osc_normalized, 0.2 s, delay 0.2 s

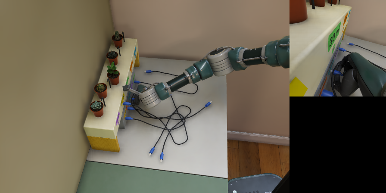R 624 -426 31, 42 -13 -90, -33 -94 -2, 2, tips 18 34 106, 19 56 108, 6 45 63, -10 42 56, -22 42 51. Base. Camera 632 421 1134, -4 -61 -79, -99 14 -5

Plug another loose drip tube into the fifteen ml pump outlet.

[0.041, -0.008, 0.002, 0.001, -0.003, -0.022, 1.00, 0.002, 0.013, -0.007, 0.003, -0.009, -0.009, 0.000, 0.000, 0.000, 0.000, 0.000, 0.000, 0.000, 0.000, 0.000, 0.000, 0.000, 0.000]
